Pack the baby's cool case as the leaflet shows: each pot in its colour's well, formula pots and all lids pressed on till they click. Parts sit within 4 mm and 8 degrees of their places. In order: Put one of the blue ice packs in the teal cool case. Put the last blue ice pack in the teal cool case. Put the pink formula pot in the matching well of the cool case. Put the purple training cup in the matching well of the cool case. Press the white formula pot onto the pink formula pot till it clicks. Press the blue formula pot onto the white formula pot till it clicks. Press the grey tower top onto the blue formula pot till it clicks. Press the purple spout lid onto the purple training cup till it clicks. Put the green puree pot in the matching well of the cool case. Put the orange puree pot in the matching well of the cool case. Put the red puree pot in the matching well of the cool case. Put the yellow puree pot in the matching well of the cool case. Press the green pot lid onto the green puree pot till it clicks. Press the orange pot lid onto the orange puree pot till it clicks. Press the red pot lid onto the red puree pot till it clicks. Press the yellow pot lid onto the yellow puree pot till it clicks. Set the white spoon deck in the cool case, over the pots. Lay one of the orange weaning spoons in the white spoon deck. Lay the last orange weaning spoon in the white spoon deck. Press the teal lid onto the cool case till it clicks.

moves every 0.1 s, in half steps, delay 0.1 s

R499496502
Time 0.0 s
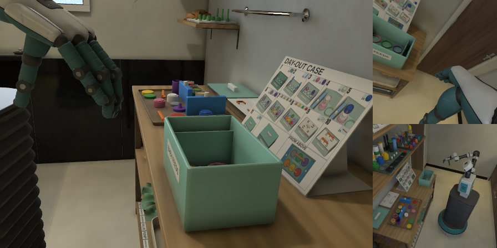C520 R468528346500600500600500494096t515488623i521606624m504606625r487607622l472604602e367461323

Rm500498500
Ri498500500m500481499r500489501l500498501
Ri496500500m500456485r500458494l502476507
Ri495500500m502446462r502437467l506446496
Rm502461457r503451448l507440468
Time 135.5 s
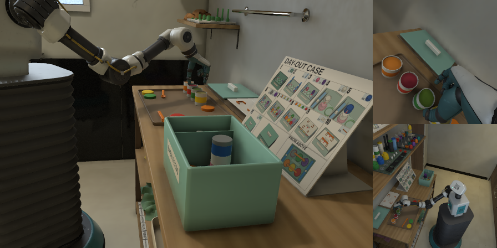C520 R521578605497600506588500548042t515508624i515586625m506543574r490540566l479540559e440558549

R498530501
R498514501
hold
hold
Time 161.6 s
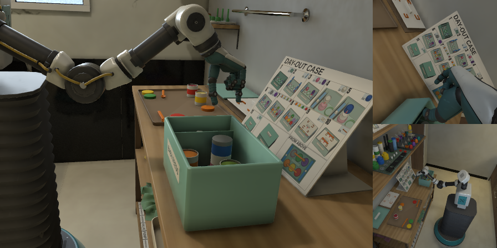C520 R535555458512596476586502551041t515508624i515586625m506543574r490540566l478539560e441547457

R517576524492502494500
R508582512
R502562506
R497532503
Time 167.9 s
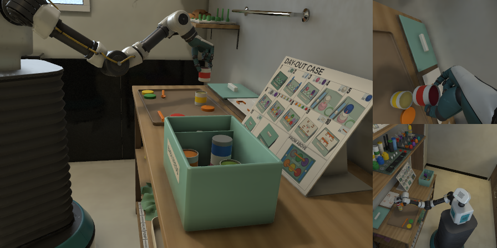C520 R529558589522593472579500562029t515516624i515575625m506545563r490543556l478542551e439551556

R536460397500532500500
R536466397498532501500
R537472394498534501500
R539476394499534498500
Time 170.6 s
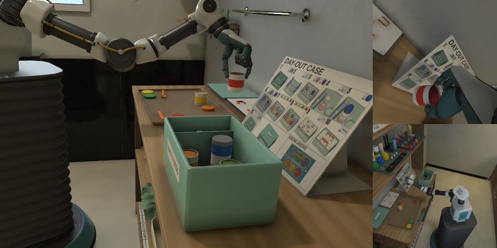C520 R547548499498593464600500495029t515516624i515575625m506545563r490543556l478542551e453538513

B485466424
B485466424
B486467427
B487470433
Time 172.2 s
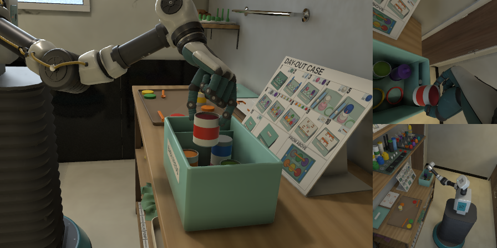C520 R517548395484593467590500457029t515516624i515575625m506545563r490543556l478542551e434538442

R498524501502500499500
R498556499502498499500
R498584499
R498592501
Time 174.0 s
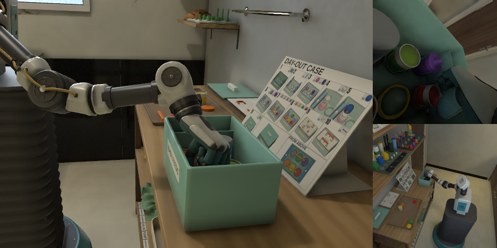C520 R517584396484594469590501457031t515515625i515577626m506545563r490543556l478542551e426551442

Rt500495500i500506500m500499505r500498504l501498503
Rt500497500m500499506l501497504
Ri500502500m500500506r500498507l500499503
Rt500501500m500500506r500500504l500499502
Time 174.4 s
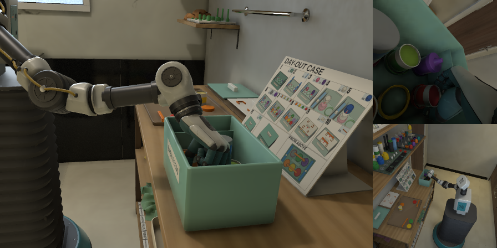C520 R517584396484594469590501457038t514510625i515583626m506544568r490541559l479540554e426551442

Rm500499505r500500502l500500502
Rr500500502
Rl500500502
Rm500500501r500500502
Rr500500502l500500502
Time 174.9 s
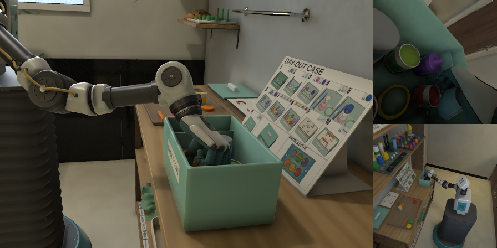C520 R517584396484594469590501457037t515511624i515583626m506543574r490541565l478540557e426551442

hold
hold
R496496499l501500501
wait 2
Rl500499501
hold
R498480507
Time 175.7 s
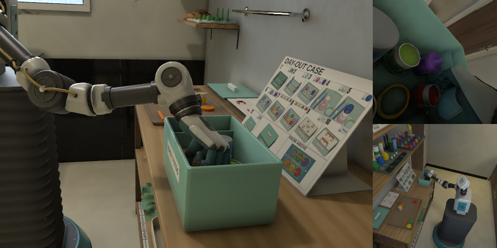C520 R517584395484594469590501457037t515511624i515583626m506543574r490541566l479539560e426551442

R498456517
R502440537501506498500t500499500
R504444559509514493500
R505452578512520490500t500498500i500501500
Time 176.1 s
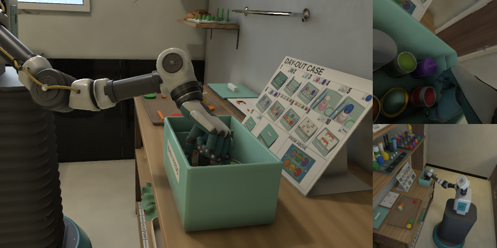C520 R518576400485594470589500455037t515511624i515583626m506543574r490541566l478539560e427550443

R506454588514524490500
R505452594514524490500i500502500
R505452594514522490500
R505454592512522490500t500498500i500502500
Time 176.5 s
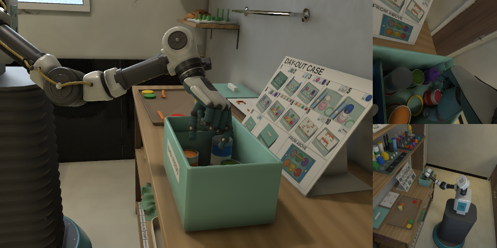C520 R519567419488598482581499441039t514509624i515585626m506543574r490541566l478539560e431550452

R504456590512522492500
R503462580512518492500
R502468562509514493500
R500478539505510496500
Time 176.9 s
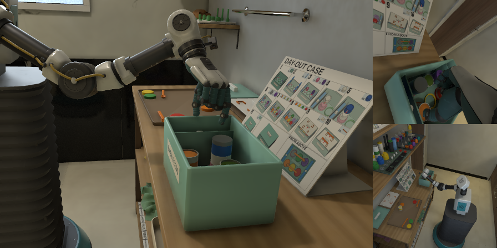C520 R521559437493599492571500430042t515508625i515586626m506543574r490541566l478539560e435548464

R499488519
R497496505
hold
hold
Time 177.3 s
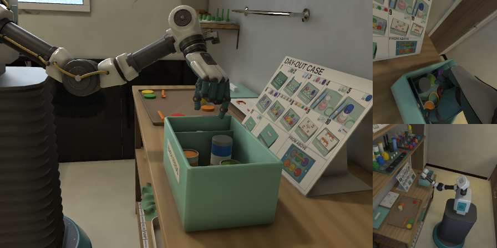C520 R521558440494600494569500428042t515508625i515586626m506543574r490541566l478539560e436546467

B501502503
B503509513
B505518528
B508528543
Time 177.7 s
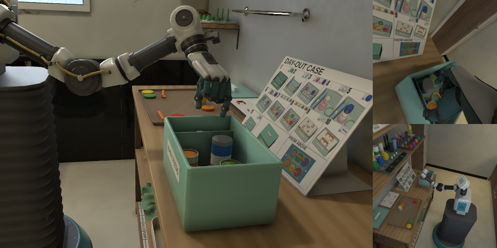C520 R523558446494600494571500429042t515508625i515586626m506543574r490541566l478539560e437546470

B510536554
B511543564
B512547571
B513550575
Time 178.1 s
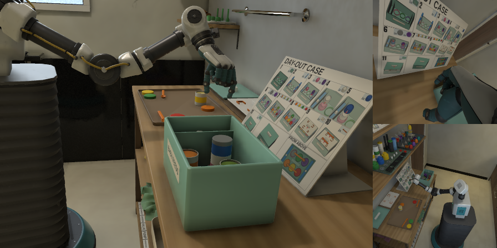C520 R532558494495600493582500442042t515508625i515586626m506543574r490541566l478539560e443546499

B512549574
R497496497 B512547572
B511543566
B510536555
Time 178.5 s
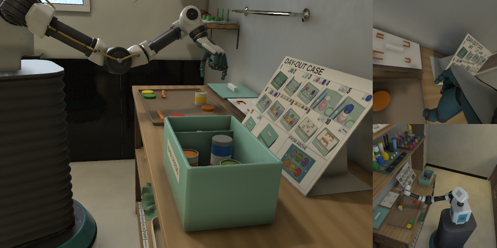C520 R532557555496600491592500461042t515508625i515586626m506543574r490541566l478539560e444546541

B508529544
B505519530
R499498496502500499500 B502510516
hold
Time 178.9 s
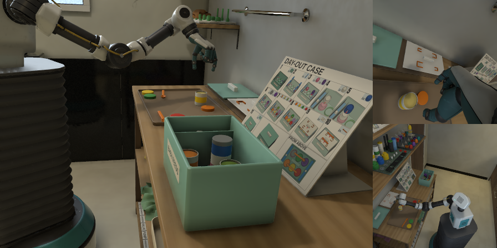C520 R526557588498600491596500472042t515508625i515586626m506543574r490541566l478539560e439546567

hold
hold
hold
hold
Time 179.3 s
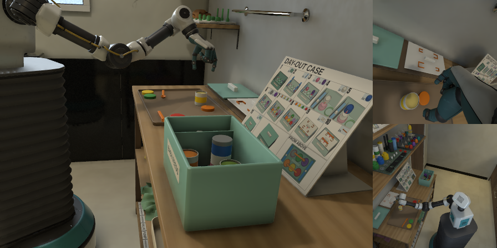C520 R526558587498600492596500472042t515508625i515586626m506543574r490541566l478539560e439546568

hold
hold
hold
R496524501
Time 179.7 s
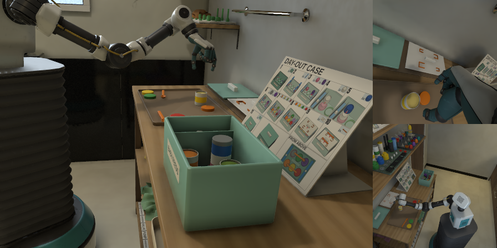C520 R526558588498600492596500472042t515508625i515586626m506543574r490541566l478539560e439546569

R495556504
R493582504
R496588501
R496580499
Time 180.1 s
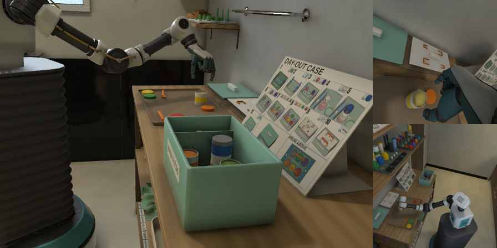C520 R526570589497600492596500472042t515508625i515586626m506543574r490541566l478539560e436551567

R498568499
R498546501
R496532501
R496514501
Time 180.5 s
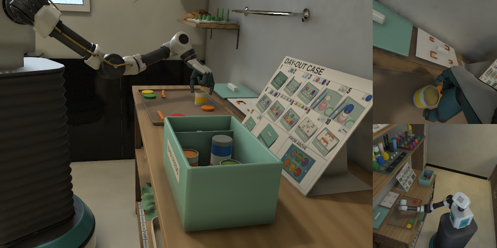C520 R526584589497600492596500472042t515508625i515586626m506543574r490541566l478539560e433556565

hold
hold
Rt500505500i500495500
Rt500511500i500489500
Rt500511500i500489500
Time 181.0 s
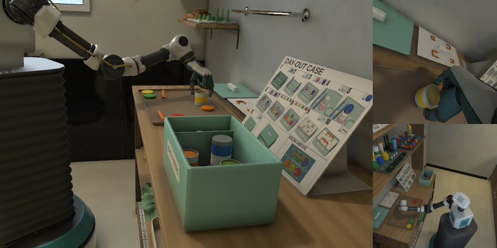C520 R525585589498600492596500472038t514510625i515583626m506543574r490541566l478539560e432557565

Rt500510500i500489500
Rt501500500i501497500
Rt501506499i501491498m500500498r500500498l501501498
Rt501513498i502484497m500500497r500500497
Rt501517497i502483497m500500497r500500497l501500497
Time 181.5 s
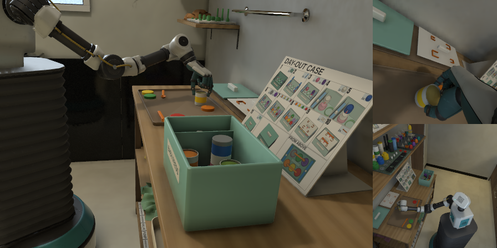C520 R526585589498600492596500472029t515515625i515576626m506543574r490541565l479539559e432557565

Rt501519496i502482496m500500497r500500497l501500497
Rm500500497r500500497
Rm500500497r500500497l500500498
Rt501518497m500500497r500500497l500500498
hold
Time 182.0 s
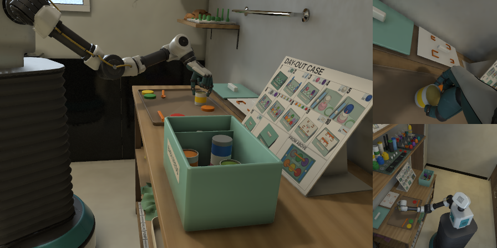C520 R526586589498600492596500472028t515516624i515575625m506543569r490541561l479539555e432557565

R498492499m500500497r500501497l500501498
R498482499
R499468496m500500497l500501498
R504452484500498500500
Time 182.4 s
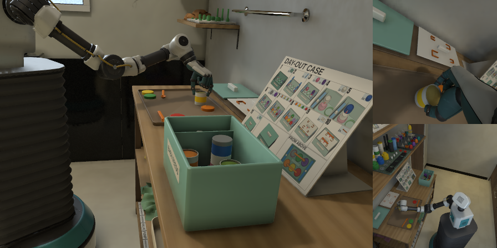C520 R526585588498600492596500472028t515516624i515575625m506544565r490541557l479540553e433557565

R511440466500496500500m500501498r499501499l500501499
R519434443500494500500
R523434427500492500500
R526436420500490500500
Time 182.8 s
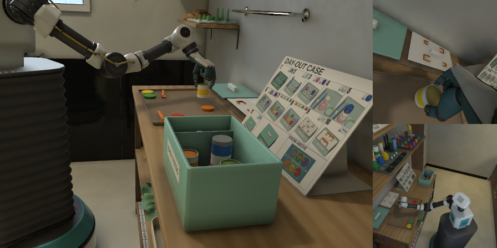C520 R528574582498600492597500475028t515516624i515575625m506544563r490542556l478541551e437554561

R528436420500490500500
R528434420500492500500
R526434422500492500500
R524436423500492500500
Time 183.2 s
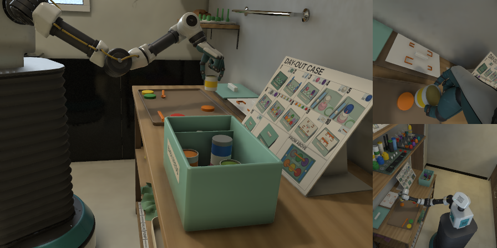C520 R534562565498600492598500481028t515516624i515575625m506545562r490542556l478541551e443549548

R525438425500492500500
R520450438499492498500
R514460455
R504478478
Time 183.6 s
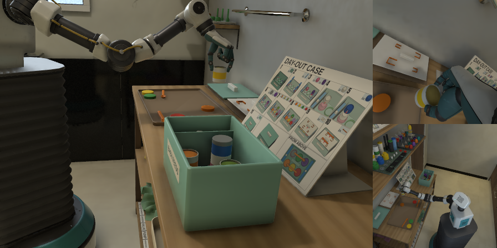C520 R540550550499600492599500487028t515516624i515575625m506545562r490542556l478541551e449541538

R500488492500500500500
hold
hold
hold
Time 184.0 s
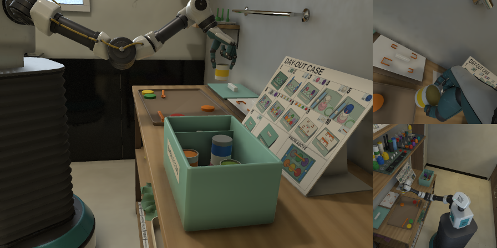C520 R541548547499600491599500488028t515516624i515575625m506545562r490542556l478541551e449539537

B499496492
R496494501 B497490479
B494483464
B491476451
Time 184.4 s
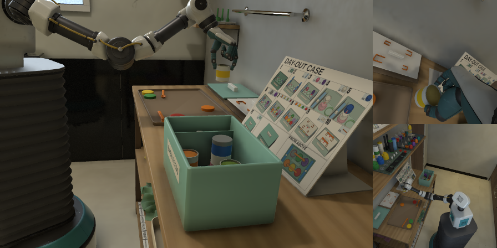C520 R541548537499600491599500484028t515516624i515575625m506545562r490542556l478541551e450539532

B489471440
B487467431
B486465426
B486465425
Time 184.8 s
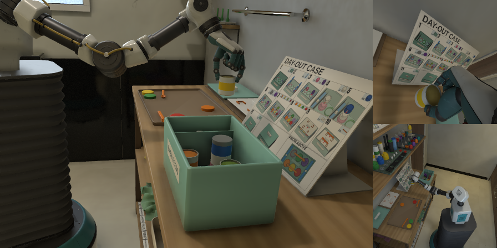C520 R538548487497600492594500466028t515516624i515575625m506545562r490542556l478541551e447539502

B487465426
B488468433
B489472442
B491478452
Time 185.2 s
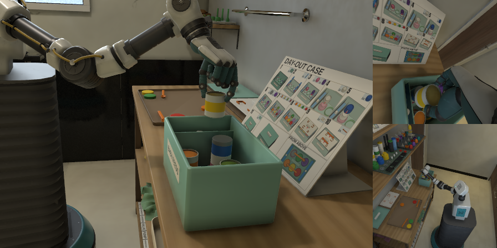C520 R523548433495600493585500448028t515516624i515575625m506545562r490542556l478541551e437539466

B494484466
B497491481
hold
hold
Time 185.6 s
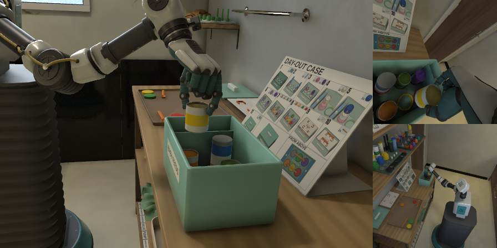C520 R513548412495600493580500440028t515516624i515575625m506545562r490542556l478541551e428539449

hold
hold
hold
hold
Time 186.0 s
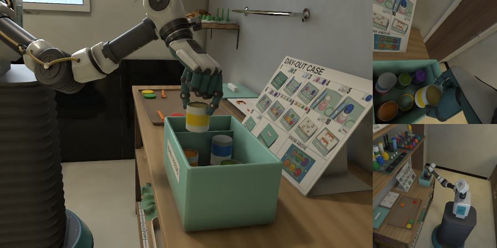C520 R513548412495600493580500440028t515516624i515575625m506545562r490542556l478541551e428539449

hold
hold
R498524501
R499556498
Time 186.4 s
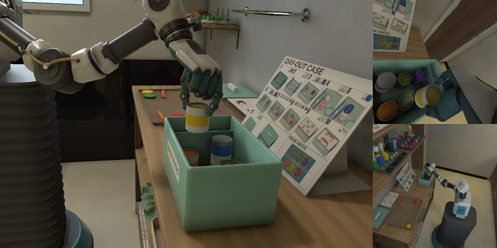C520 R513548412495600493580500440028t515516624i515575625m506545562r490542556l478541551e428539448

R498584499
R498590501t500518497i502482496m500501500r500501499
R496592501
R496588501
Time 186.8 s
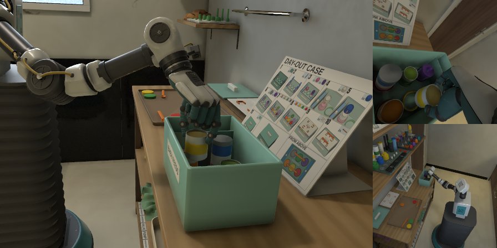C520 R513566412495600493580500441029t515516624i515575625m506545562r490543556l478541551e424546447

R496570501
R497550503
R498534501
R498526501
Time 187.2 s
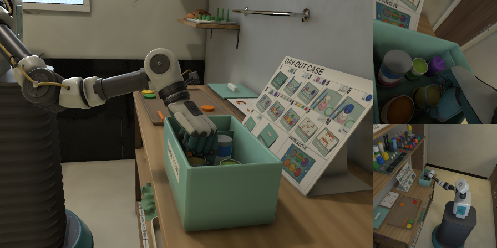C520 R513580412495600493580500441029t514516624i515575625m506545562r490543556l478542551e420552448

R496512501
R497500503
hold
hold
Rt500509499i501491499
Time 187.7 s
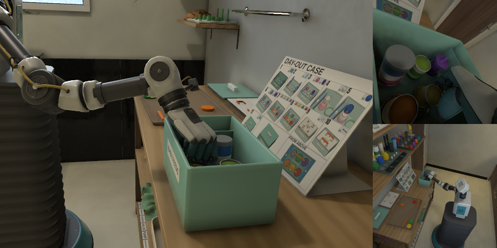C520 R513584412495600493580500440030t514515624i515575626m506545562r490543556l478542551e419553449

R496496501t500501500i500499500
Rt500498500i500502500
Rt500496500i500504500
Rt500494500i500507500m500499503r500499502l500499502
Rt500496500m500499506r500497503l500499504
Rt500499500r500498506l500499503
Rt501501500m500500506r500499504l501499505
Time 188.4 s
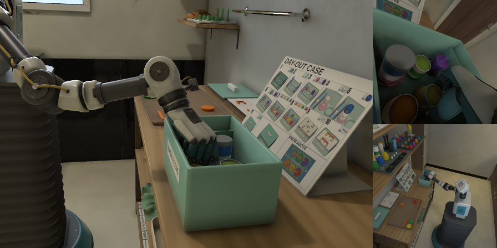C520 R513584412495600493580500440038t514510624i515582626m506544566r490541558l478541553e419553449

Rm500500505
Rm500499505r500500502l501499504
Rr500500502l500500502
Rr500500502
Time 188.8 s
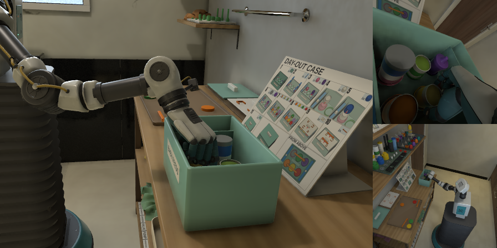C520 R513584412495600493580500440038t515511624i515583626m506544573r490540562l479539558e419553449

Rr500500502
R499478502r500500502
R499444502r500500502
R498410501
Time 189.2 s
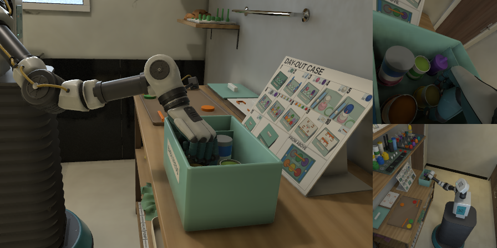C520 R513582412495600493580500440037t515511624i515583626m506543574r490540565l478539559e419553449

R497388503
R493392512502496499500
R486406531502488501500
R478434554502478501500
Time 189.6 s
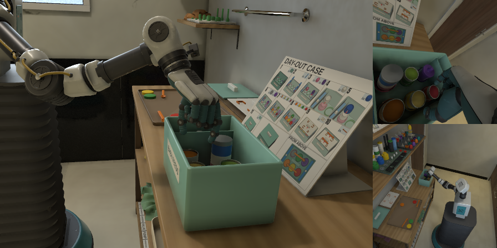C520 R513561413496600494582500442037t515511624i515583626m506543574r490540566l478540559e423546447

R471462574504470501500
R464488589506464500500t500499500
R461500598506460500500
R459508600506458500500i500501500
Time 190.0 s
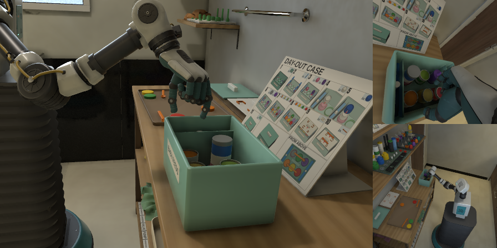C520 R507555429497600495592501461038t515510624i515583626m506543574r490540566l478540559e420548444

R461512600506458500500
R463518599507460502500t500499500
R463522599507460502500
R462528602506460500500t500499500i500501500
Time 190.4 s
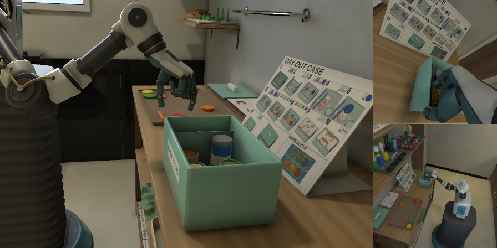C520 R500558449497600498599502490039t515510624i515584626m506543574r490540566l478540559e413554442

R461530600506460500500
R461536600506460500500t500499500
R463540599506460500500
R463544599506460500500t500499500i500501500
